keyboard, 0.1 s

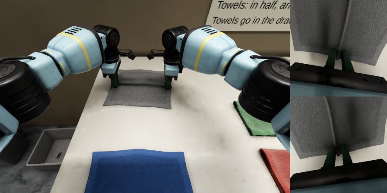R 100 402 461, -1 100 0, 7 0 100, 18. L -134 402 475, 0 100 1, -8 1 -100, 17. Base. Head 0 46. Camera 1218, 0 72 70, 100 0 0

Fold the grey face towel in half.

R> x1 L> x1
